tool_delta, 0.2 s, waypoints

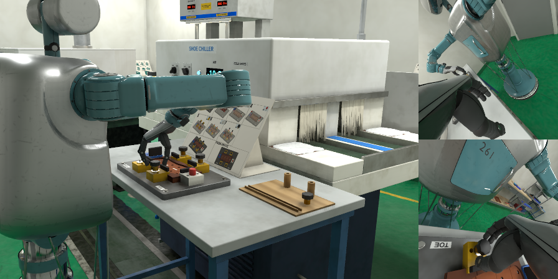R -170 359 1232, 1 100 0, -100 1 8, 39, tips 15 20 124, 24 74 125, 6 74 125. L -498 289 1590, 0 100 0, -40 0 92, 64, tips 15 -7 124, 21 -87 126, 4 -86 125. Base. Camera 442, 0 23 97, 100 -1 0

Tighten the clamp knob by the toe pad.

R500502500499500438500t500500500i500500500m500500500 L500501501500500500501t500500500i500500500m500500500 B500500500
